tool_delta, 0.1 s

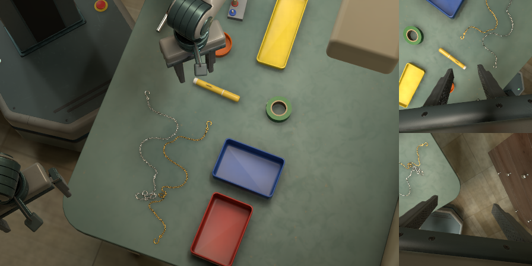R -369 1321 274, 0 100 0, -86 0 -52, 128. L -47 1376 596, 1 100 0, -93 0 -36, 57. Camera 1537, -3 95 31, 100 3 0

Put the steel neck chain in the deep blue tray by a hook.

R500500500500500500500 L473552537499500510486
